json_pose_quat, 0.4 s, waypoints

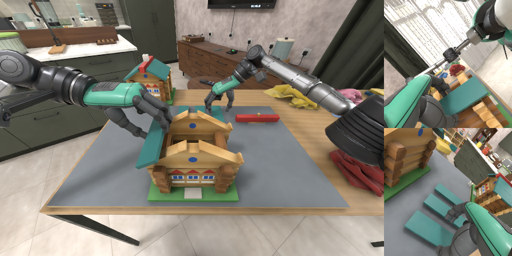R 655 -115 64, 0 0 -100, 1 100 0, 57, tips 15 11 124, 24 83 125, 7 83 125, -10 40 66, -22 39 59. L 406 83 178, 0 -49 -87, -1 87 -49, 43, tips 15 -17 124, 23 -75 125, 6 -75 125, -10 -43 56, -22 -41 51. Base. Head 0 29. Camera 199 0 377, 73 0 -68, 0 -100 0
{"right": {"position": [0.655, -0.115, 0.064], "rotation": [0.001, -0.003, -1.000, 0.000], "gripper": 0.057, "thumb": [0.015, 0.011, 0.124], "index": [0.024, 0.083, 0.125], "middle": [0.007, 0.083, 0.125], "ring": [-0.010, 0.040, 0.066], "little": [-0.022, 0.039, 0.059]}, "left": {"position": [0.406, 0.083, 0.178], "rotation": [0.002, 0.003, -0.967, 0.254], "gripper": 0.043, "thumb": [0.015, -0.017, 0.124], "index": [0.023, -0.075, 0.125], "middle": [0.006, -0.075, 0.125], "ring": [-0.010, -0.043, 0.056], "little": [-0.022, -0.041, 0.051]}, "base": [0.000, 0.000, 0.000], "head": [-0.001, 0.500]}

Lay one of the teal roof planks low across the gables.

{"right": {"position": [0.654, -0.117, 0.055], "ring": [-0.010, 0.041, 0.065], "little": [-0.021, 0.039, 0.060]}, "left": {"position": [0.405, 0.081, 0.177], "rotation": [-0.003, 0.002, -0.966, 0.259], "gripper": 0.028, "thumb": [0.016, -0.030, 0.122], "index": [0.023, -0.068, 0.124], "middle": [0.006, -0.068, 0.124], "little": [-0.021, -0.041, 0.052]}, "head": [-0.004, 0.501]}
